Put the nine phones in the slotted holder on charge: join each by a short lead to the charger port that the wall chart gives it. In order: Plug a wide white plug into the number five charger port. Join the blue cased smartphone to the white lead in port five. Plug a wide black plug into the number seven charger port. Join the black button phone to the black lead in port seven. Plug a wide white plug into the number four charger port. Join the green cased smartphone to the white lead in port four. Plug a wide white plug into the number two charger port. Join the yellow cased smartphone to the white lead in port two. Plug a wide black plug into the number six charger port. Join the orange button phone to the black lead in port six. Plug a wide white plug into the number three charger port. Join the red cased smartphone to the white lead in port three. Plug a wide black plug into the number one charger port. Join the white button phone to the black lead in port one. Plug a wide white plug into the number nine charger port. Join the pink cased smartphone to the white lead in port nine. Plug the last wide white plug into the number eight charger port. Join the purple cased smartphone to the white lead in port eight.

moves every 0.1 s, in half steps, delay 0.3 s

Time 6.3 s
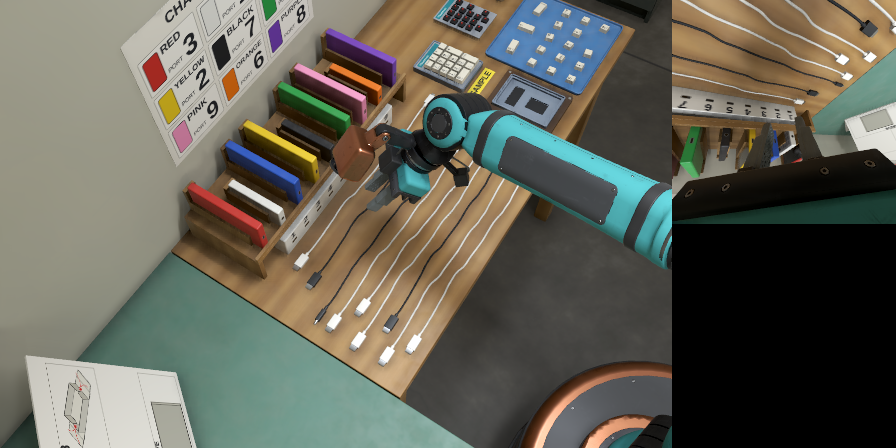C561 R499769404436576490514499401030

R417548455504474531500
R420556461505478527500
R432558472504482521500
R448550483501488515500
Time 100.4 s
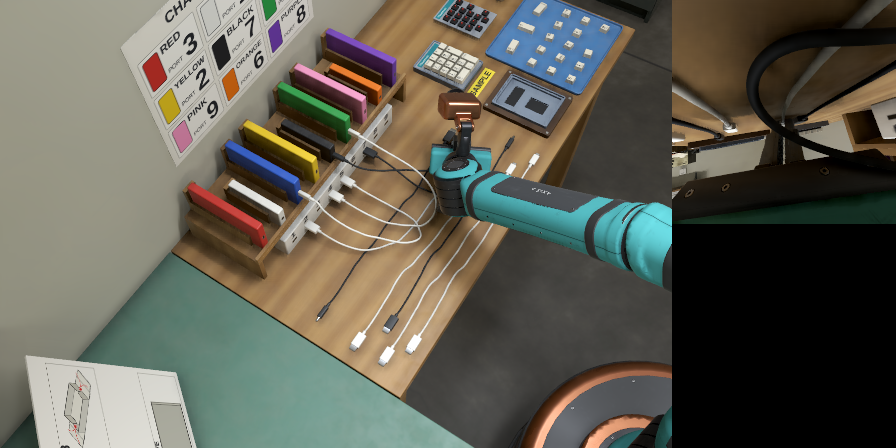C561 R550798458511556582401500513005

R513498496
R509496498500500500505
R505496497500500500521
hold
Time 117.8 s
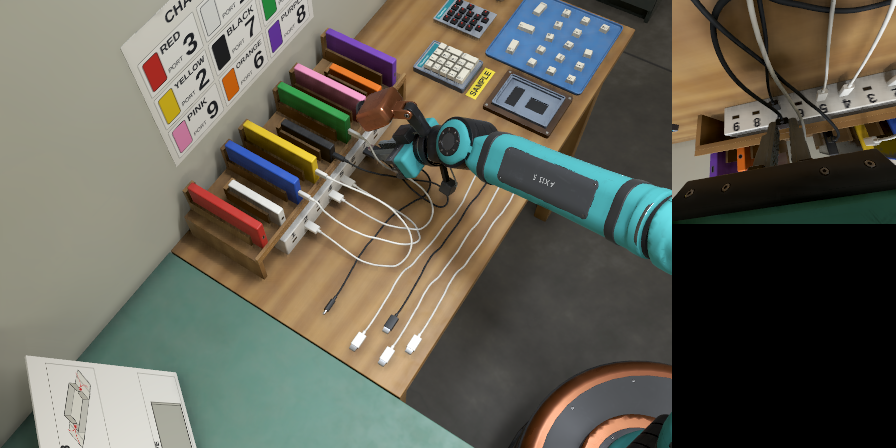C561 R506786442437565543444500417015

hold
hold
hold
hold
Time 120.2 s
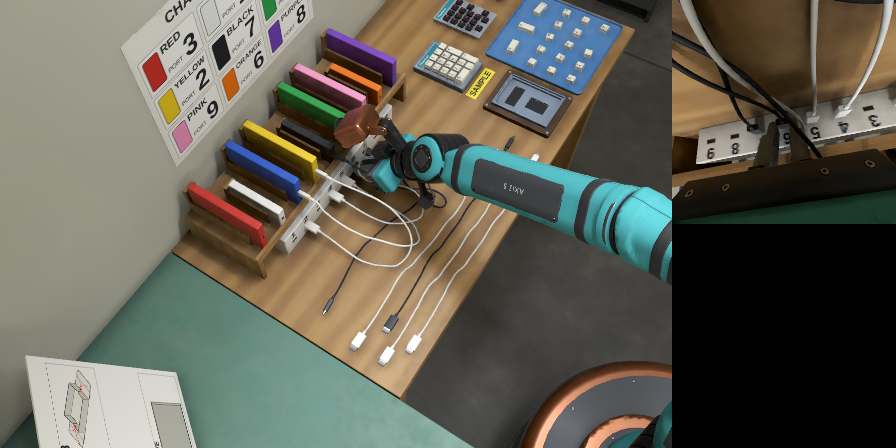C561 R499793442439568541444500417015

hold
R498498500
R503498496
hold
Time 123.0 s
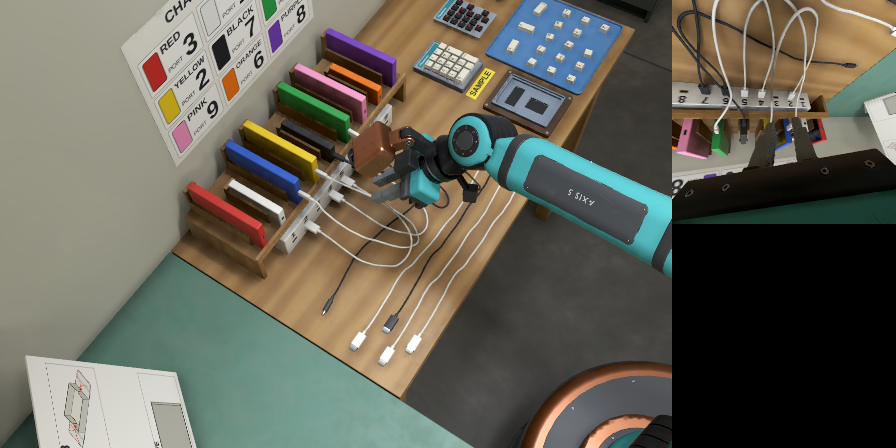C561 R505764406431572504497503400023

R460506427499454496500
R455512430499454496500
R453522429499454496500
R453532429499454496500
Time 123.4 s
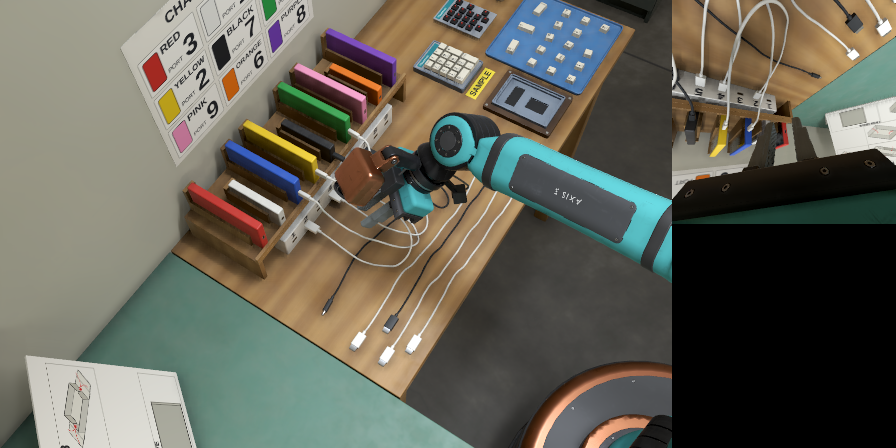C561 R499763393434574485525503403023

R456552434499458496500
R461568443499466496500
R469582459498476498500
R479582471
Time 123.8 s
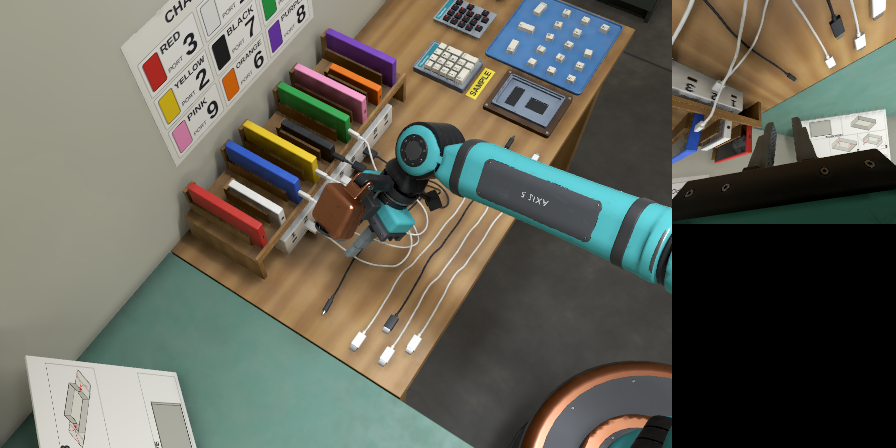C561 R490769379445576466554502416023

R491566484500494500500
R496544491500496500500
R499522494
hold
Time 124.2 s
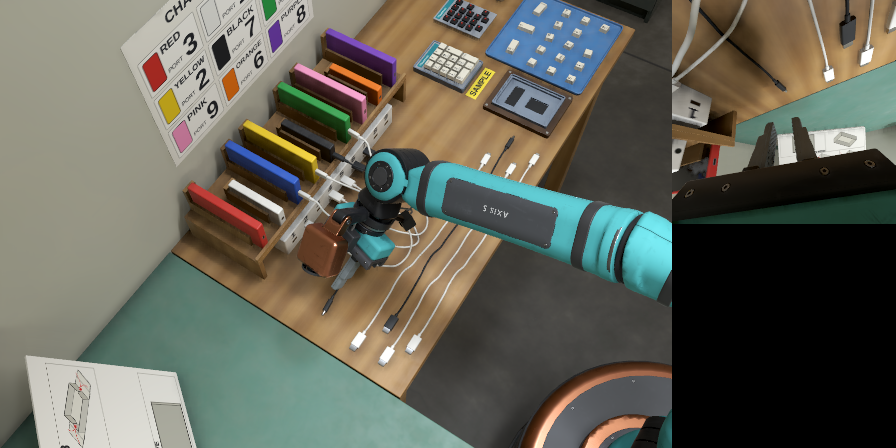C561 R485782373450577460563500422023

R500500498
hold
hold
hold
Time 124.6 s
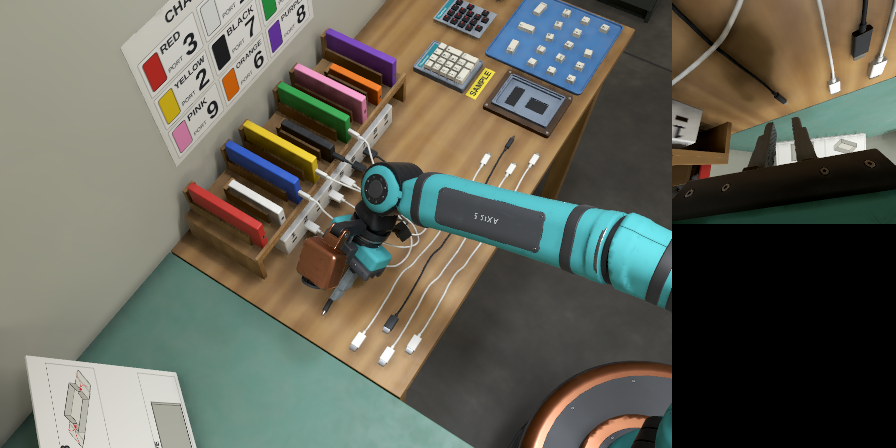C561 R485786372450577459564500423023

hold
R496516497497502505500
R493536494492504511500
R491548494490504510500
R491546494492504509500
R493536494
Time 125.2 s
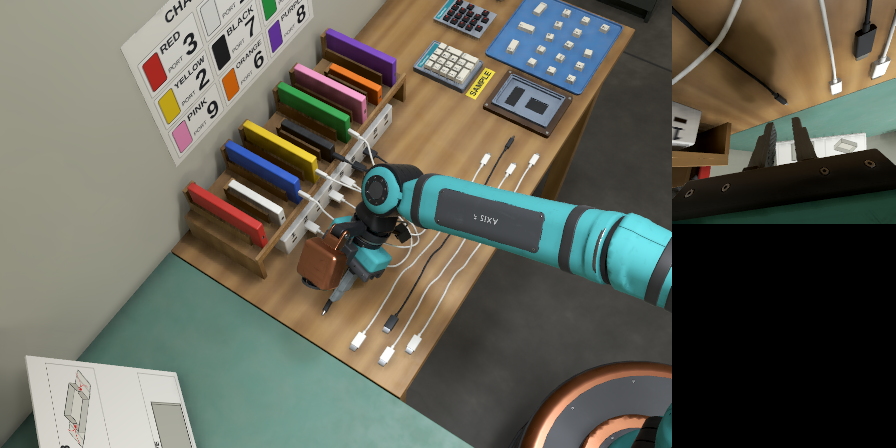C561 R484791372447573457563500422023

R497526495
R499516496
R501510496
hold
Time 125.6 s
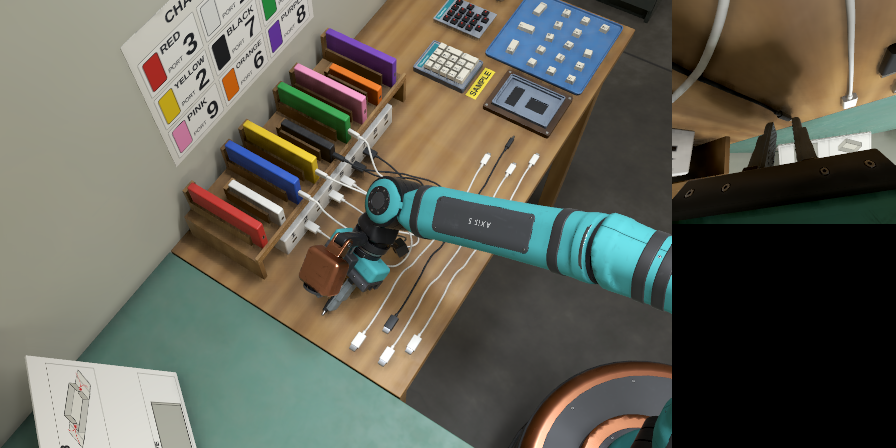C561 R482797371444571456562500421023

hold
hold
R500498500500500500477
hold
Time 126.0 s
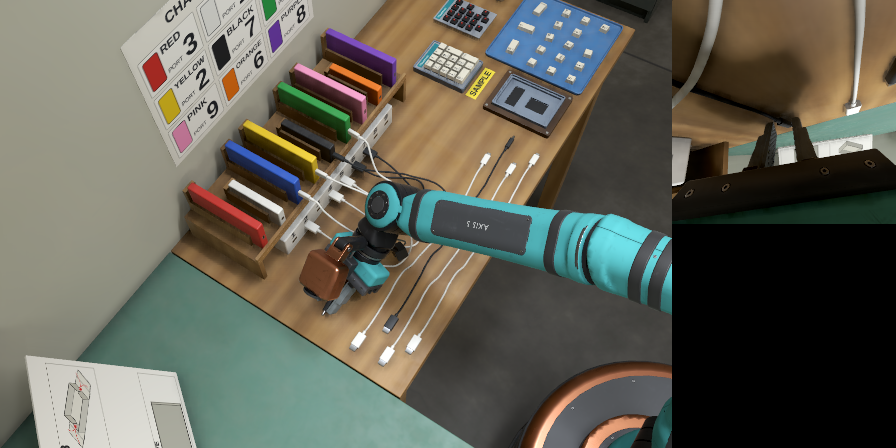C561 R482799371444571456562500421023

hold
hold
hold
hold
R509466498
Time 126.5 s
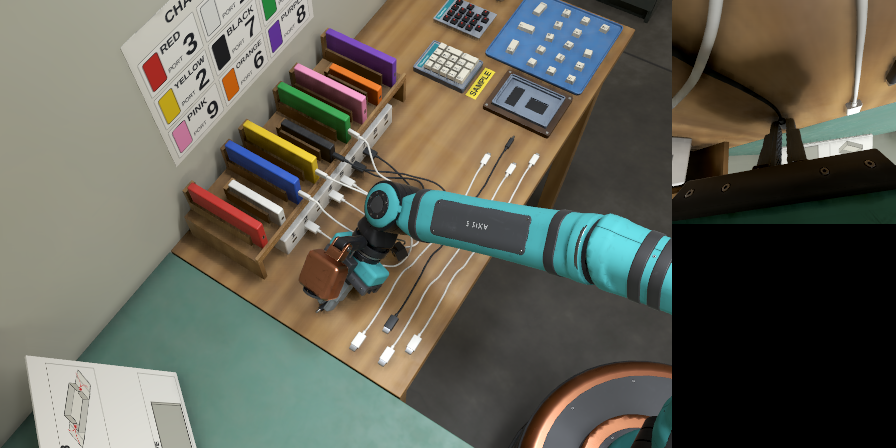C561 R482799371444571456562500421008

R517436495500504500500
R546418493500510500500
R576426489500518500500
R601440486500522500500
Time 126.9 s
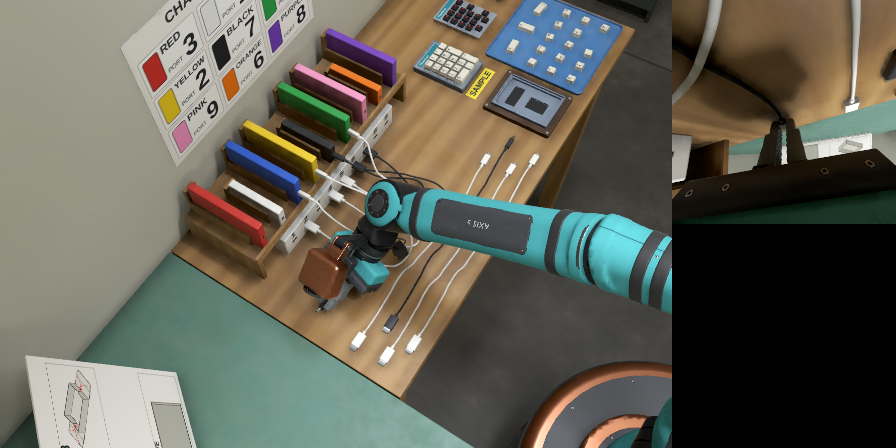C561 R483794371444571457561500421008

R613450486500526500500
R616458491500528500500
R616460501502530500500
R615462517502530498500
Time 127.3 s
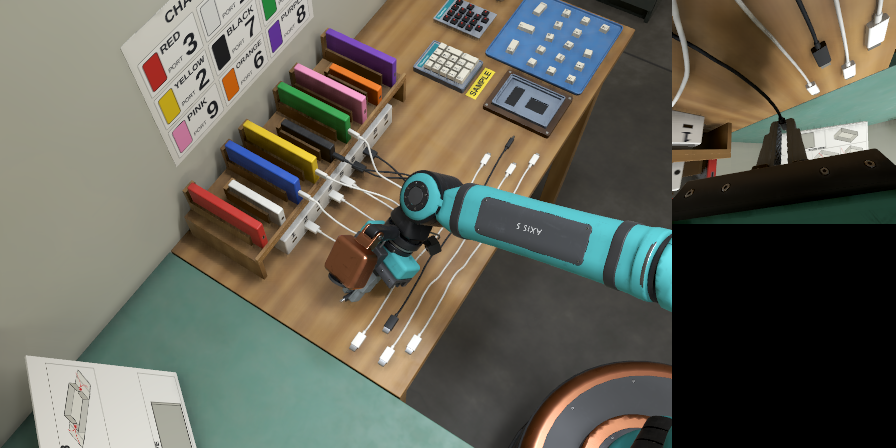C561 R499782368439570464551500414009

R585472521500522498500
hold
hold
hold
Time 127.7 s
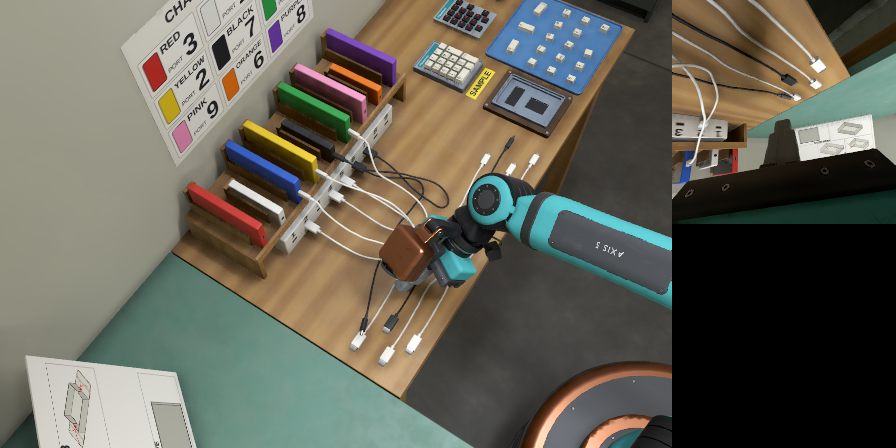C561 R520775371433570476533500406000

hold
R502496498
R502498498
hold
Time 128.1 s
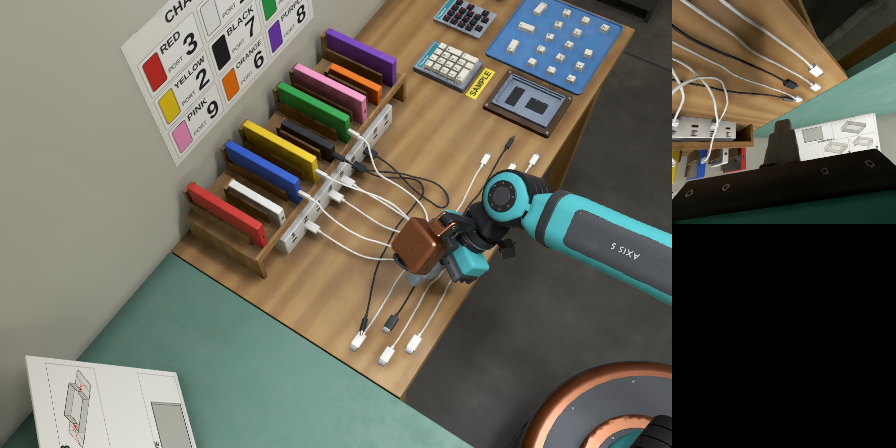C561 R520775371433571476533500406000

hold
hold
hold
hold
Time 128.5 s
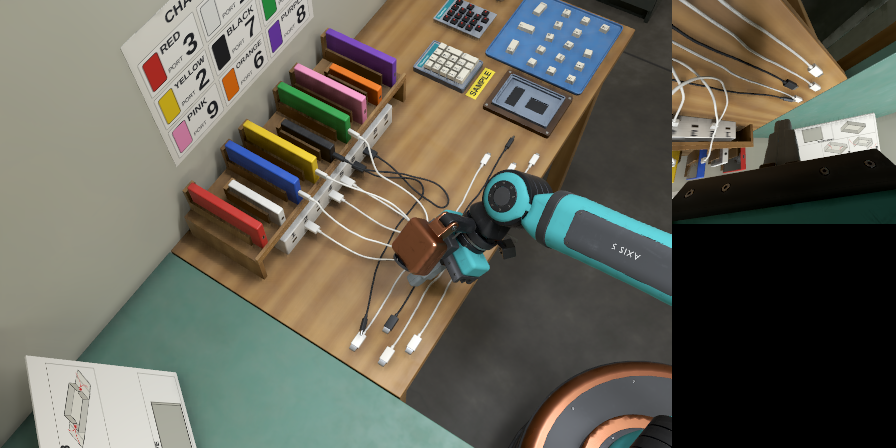C561 R521775371433571476533500406000

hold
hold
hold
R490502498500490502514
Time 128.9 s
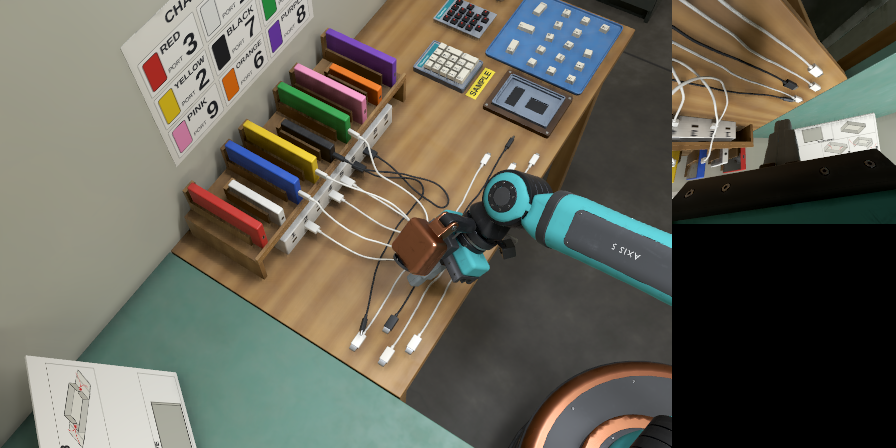C561 R521775371433571476533500406000

R480508496497480504513
R468514496497468504500
R462516494497460504500
R458518494497456504500
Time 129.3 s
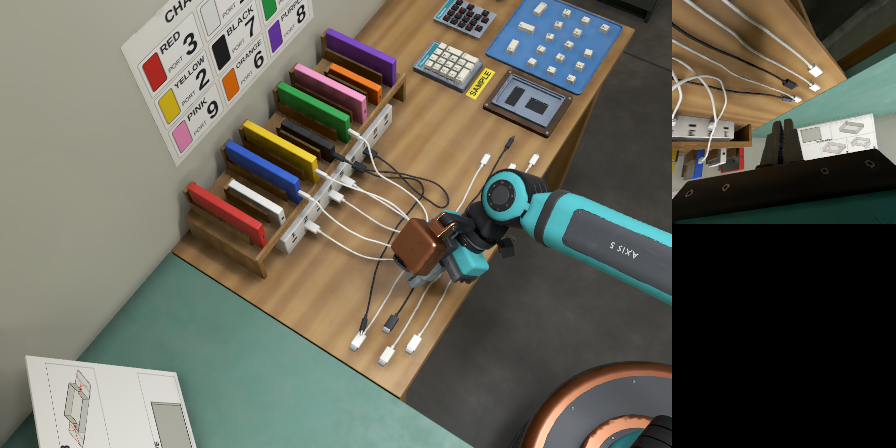C561 R519776371434570473538500408013

R458520494495456505500
R458518494495456505500
R458520494495456505500
R459520492497458505500
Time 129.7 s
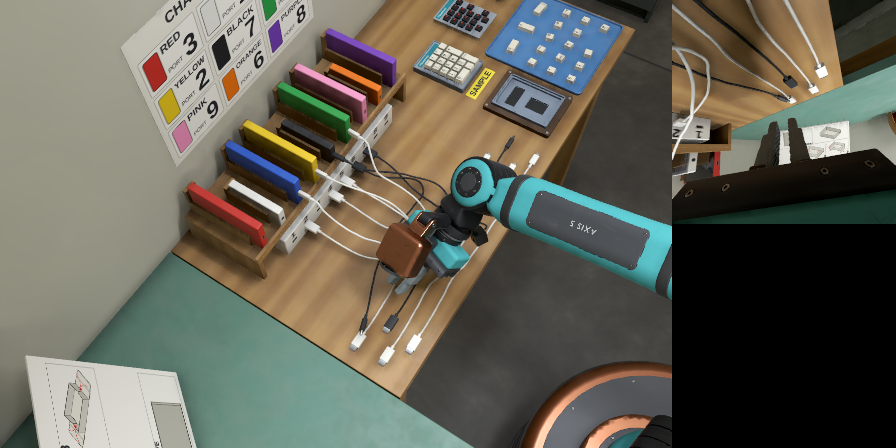C561 R510780370443568453564499423013

R459524490497462504500
R468526487497470504500
R476528487498482502500
R488518489
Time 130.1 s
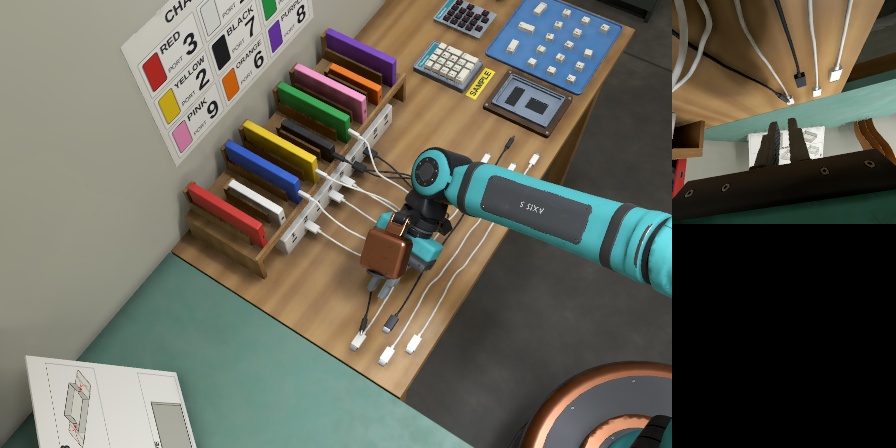C561 R503784369456565438581500442013

R495506493500498500500
hold
hold
hold
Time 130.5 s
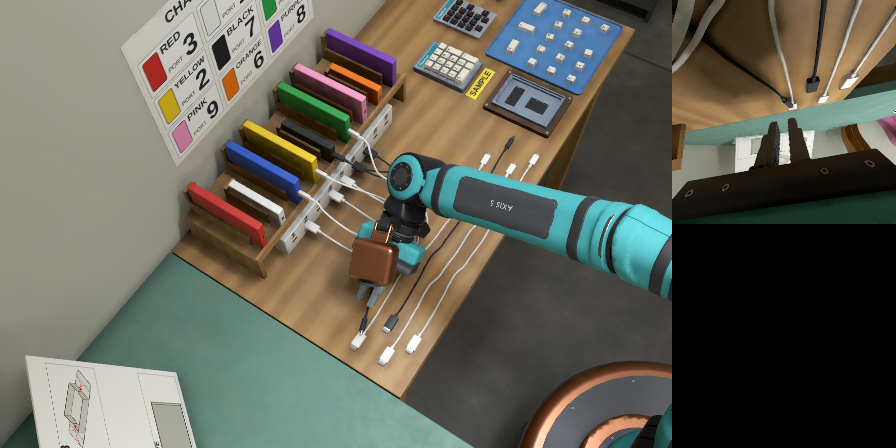C561 R500788367459564435585500447013

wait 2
R501522496
R501544494
R500552492498498500500
R500544492
R499528494500500500500
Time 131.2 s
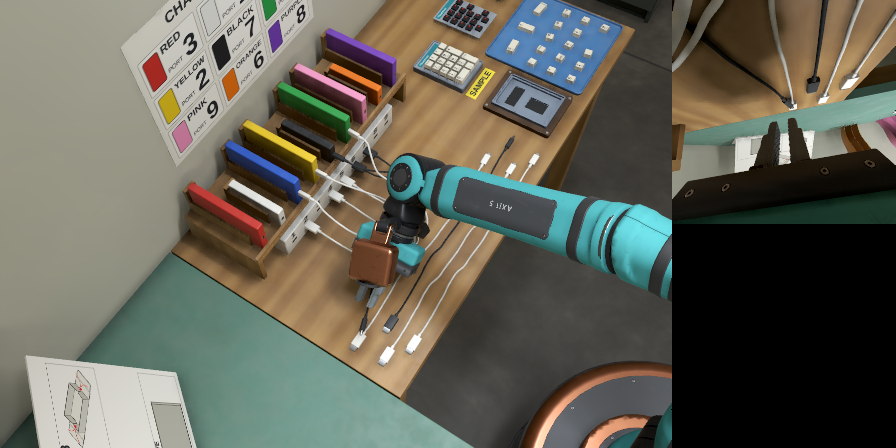C561 R500790367459565436584500446013

R499516496
R501506496
hold
R500502498500500500487
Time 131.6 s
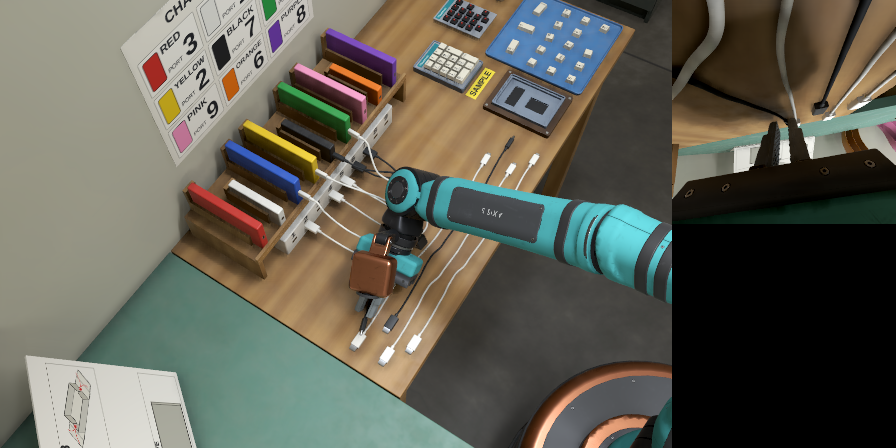C561 R500798366459564435585500447013

hold
R500500498
hold
R498496500
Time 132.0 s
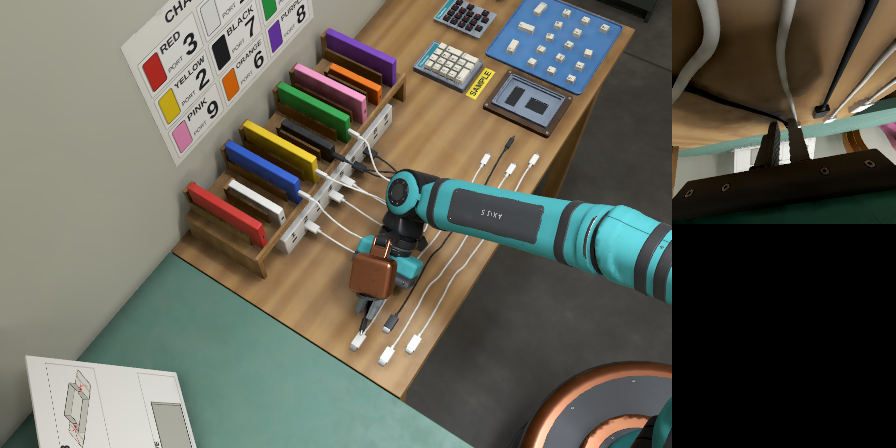C561 R500798366459564435585500447002

R495494503500502500500
R490494508500504500500
R483496515500506500500
R480498518500506500500
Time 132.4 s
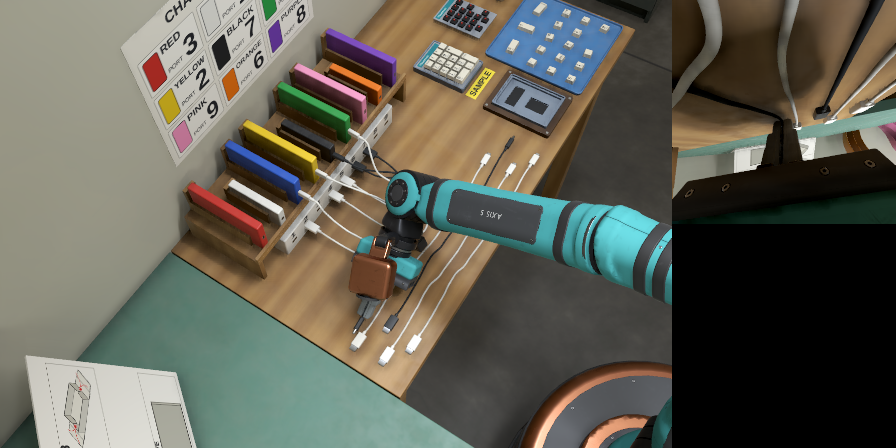C561 R499798366459564435585500447002

R480500518500506500500
R485500513
hold
R500498500502502502517
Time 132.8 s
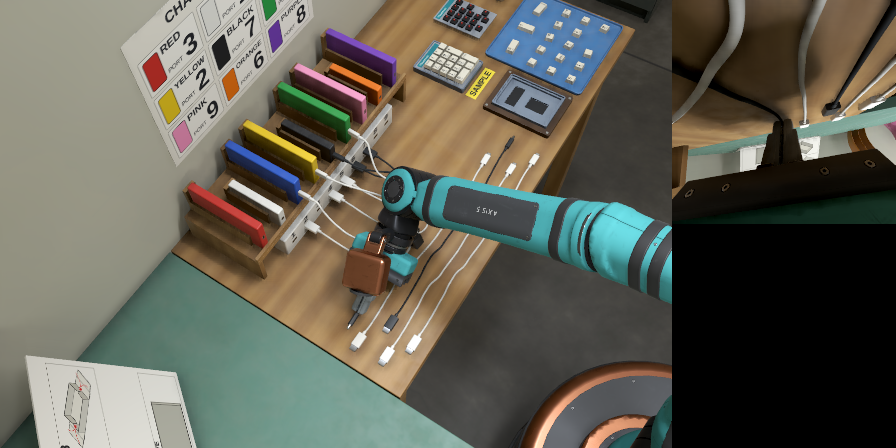C561 R496798369457564436583499444002

R502498498
hold
hold
hold
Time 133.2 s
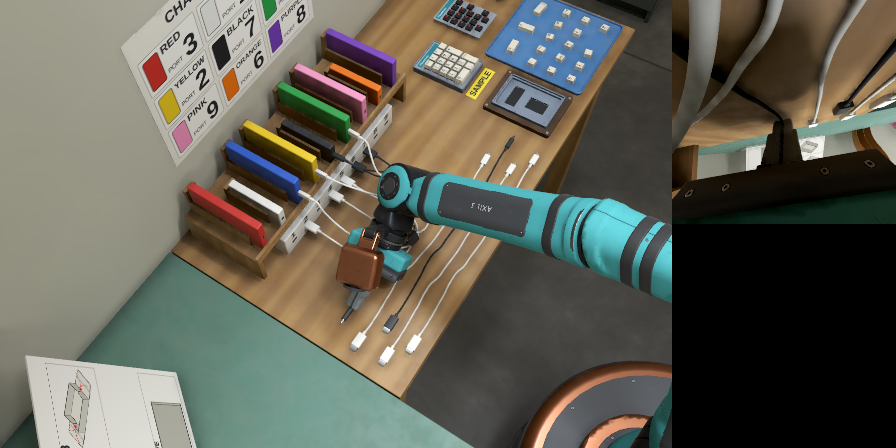C561 R495798370456564437582500442019

hold
hold
hold
hold
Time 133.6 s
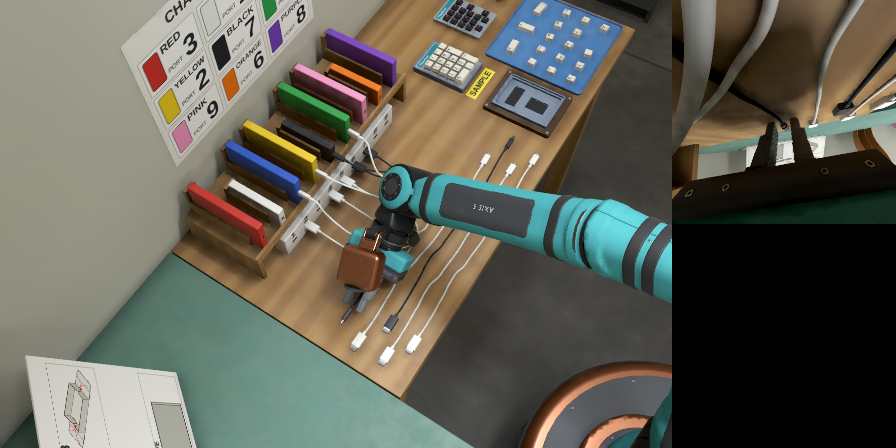C561 R495798370456564437582500442019

hold
hold
hold
hold
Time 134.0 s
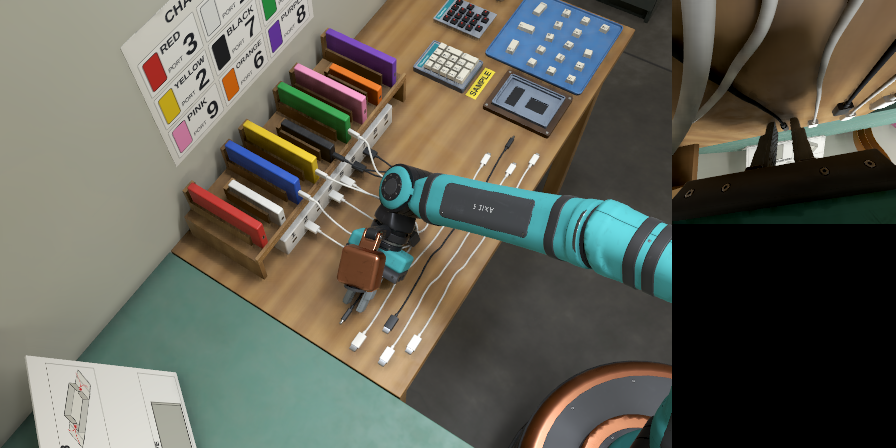C561 R495798370456564437582500442019

hold
hold
hold
hold
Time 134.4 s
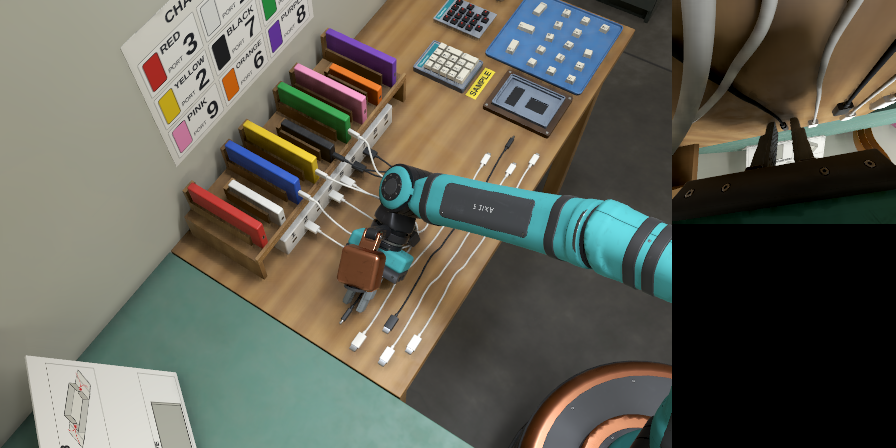C561 R495798370456564437582500442019

hold
R499496496503506496500
R495496493505514495500
R492496488507522493500
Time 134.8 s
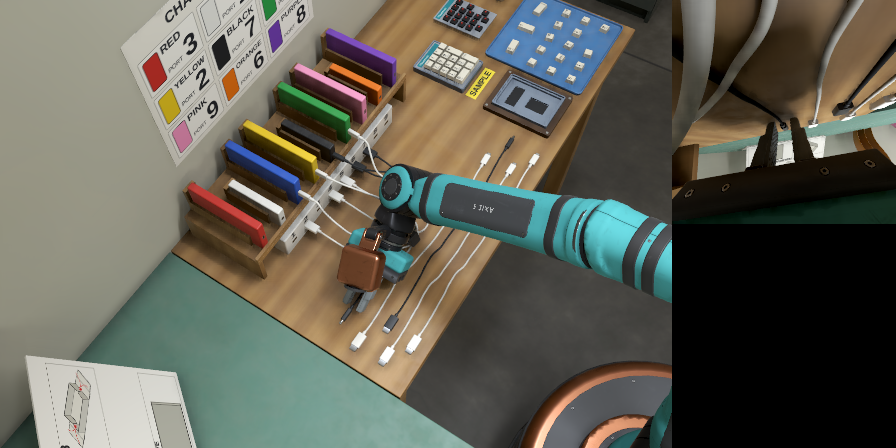C561 R495798370456564437582500442019

R489496485507524493500
R487498483507522493500
R487498483507516495500
R490498488505510497500
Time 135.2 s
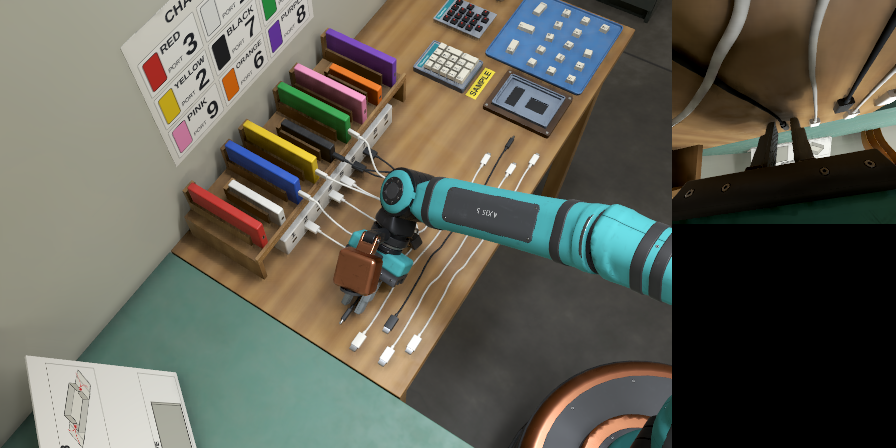C561 R494798369452567444576499435019

R494500491
hold
hold
hold
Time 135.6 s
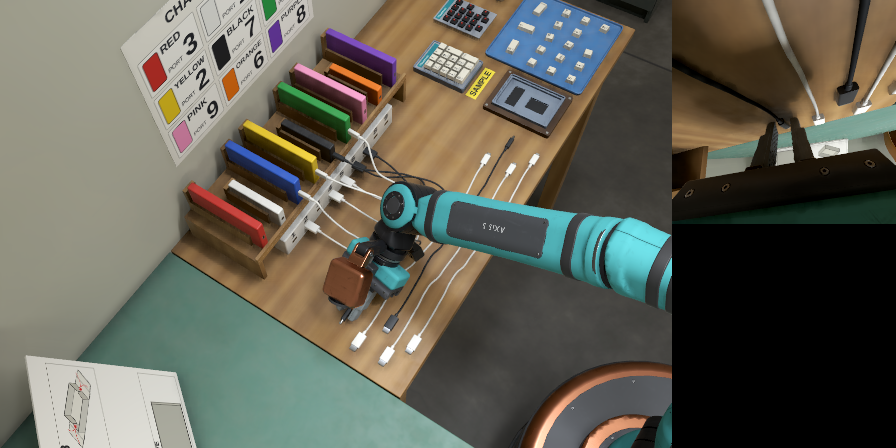C561 R491798366450571451570500428019

R500496498500500500481
hold
hold
R502498500
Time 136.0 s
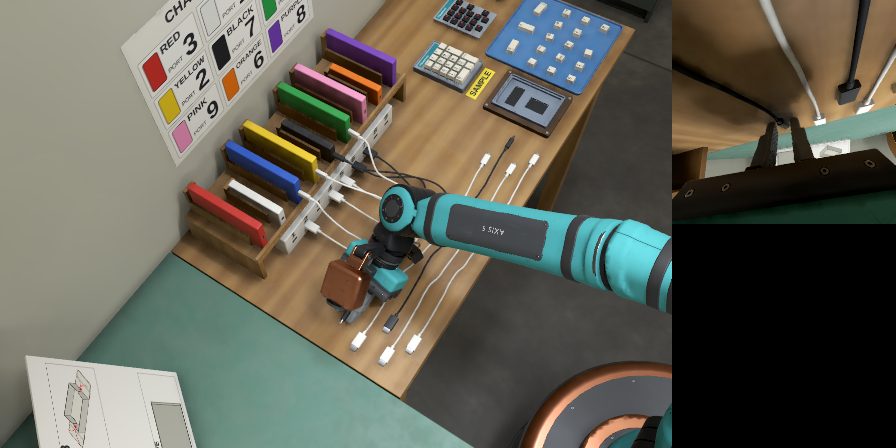C561 R491799366449571451569500428019

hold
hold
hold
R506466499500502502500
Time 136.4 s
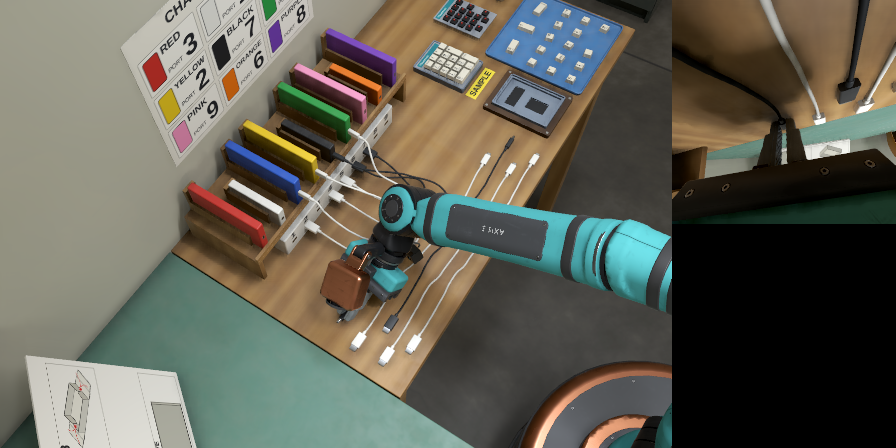C561 R491798366450571451569499428008

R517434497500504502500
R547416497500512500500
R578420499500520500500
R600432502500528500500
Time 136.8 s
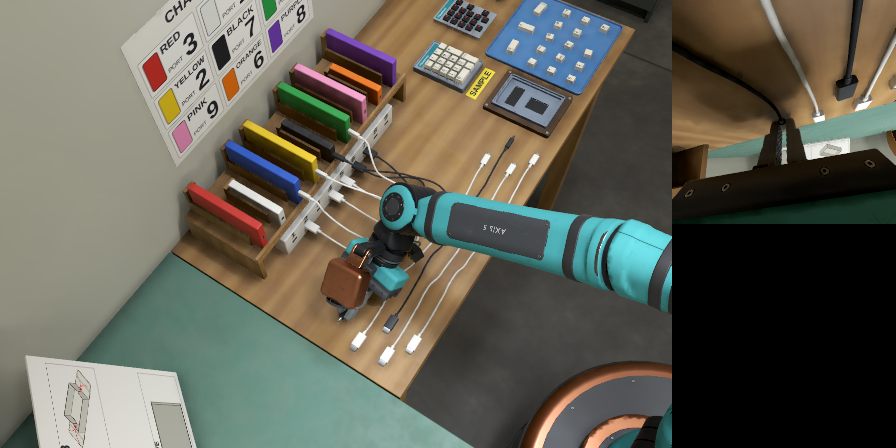C561 R492793366449571451569500427008

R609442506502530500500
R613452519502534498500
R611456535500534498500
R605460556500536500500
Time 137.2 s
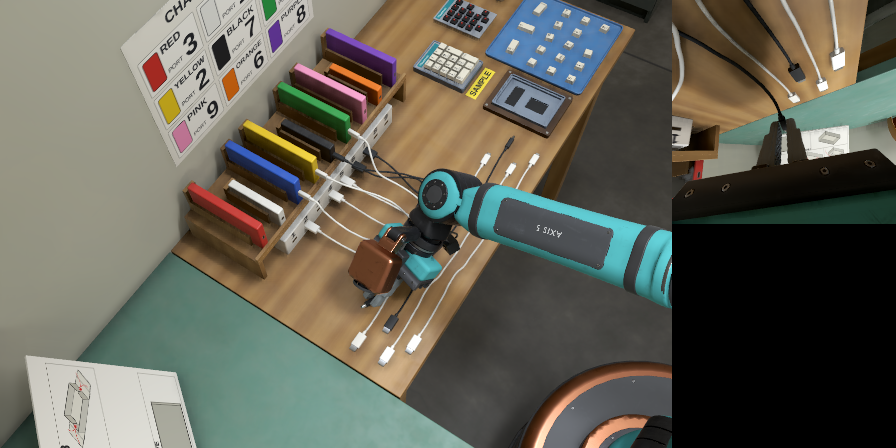C561 R511779367440570461554500416008

R600464571500536500500
R591468584500534498500
R586472591502534498500
R580476598502534498500
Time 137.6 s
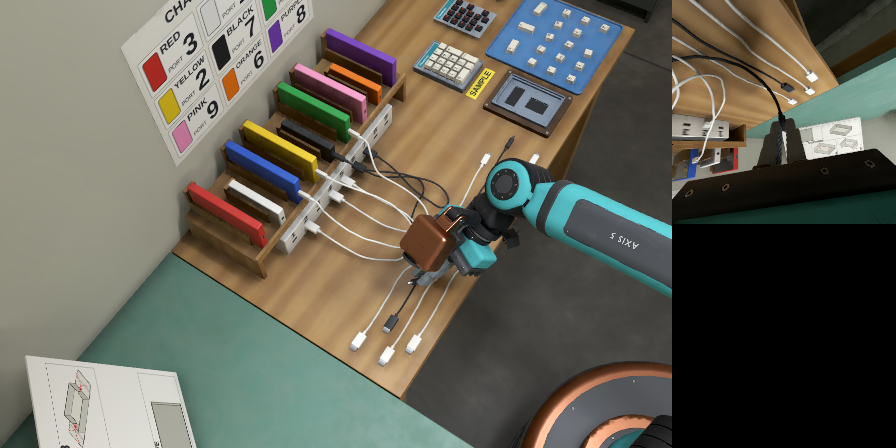C561 R528773375434570473537500407008

R577478601502534498500
R570478608500534498500
R563480613500536498500
R547484620502538498500
